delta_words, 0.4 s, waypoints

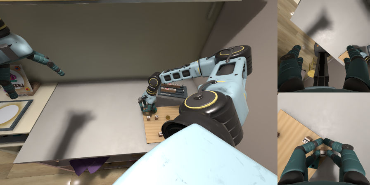R 41 599 377, -22 96 -20, -66 0 75, 0, tips 19 -8 128, 19 6 127, -19 14 130, -19 -15 130. L -319 235 255, 0 100 0, 68 0 74, 112, tips 19 66 131, 19 -66 131, -19 -66 131, -19 66 131. Base. Camera 1460, 0 76 65, 100 0 0

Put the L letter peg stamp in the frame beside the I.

R right 36 up 39 away 18 ccw 18 open 14t500493503i500509503m500501501r500501501 L down 1 tipaway 0 B500500500
